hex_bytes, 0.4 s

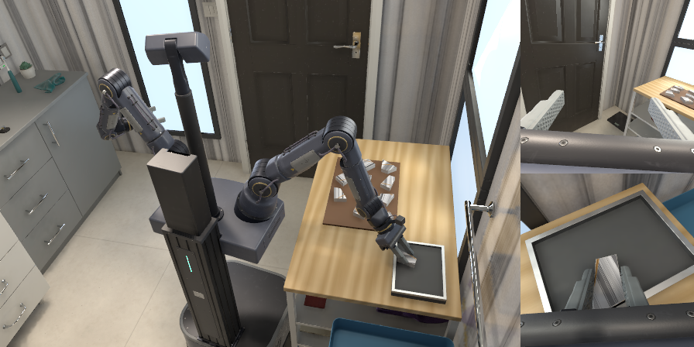R 387 1247 993, 54 72 -43, -62 0 -78, 35. L -547 985 1640, 86 7 51, 52 -2 -86, 110. Base. Camera 2060, -6 64 77, 100 10 0

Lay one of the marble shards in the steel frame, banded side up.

7D680580D800800800FF5800800800800800800000800800800
